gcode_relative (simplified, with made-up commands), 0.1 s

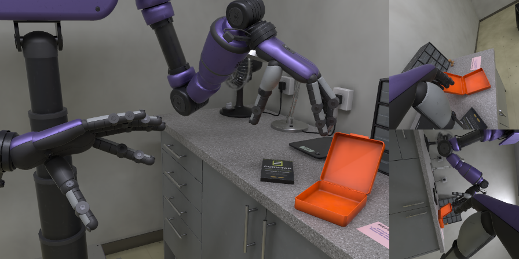R 568 114 101, 56 61 -56, -36 79 50, 168, tips 26 -19 216, 37 183 218, 8 261 185, -30 248 177, -67 218 147. L 549 612 193, -5 3 -100, -77 -64 2, 168, tips 26 19 216, 37 -179 219, 7 -183 219, -22 -184 213, -48 -176 183. Camera 1313 -47 468, -87 41 -29, 43 90 0

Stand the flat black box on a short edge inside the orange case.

T1 G91 G1 X0.1 Y0.0 Z0.0
T1 M100 (little) 0.7 -1.9 3.2
T2 G91 G1 X-16.7 Y3.7 Z-10.9 A-1.6 B-2.7 C2.3 S168.0
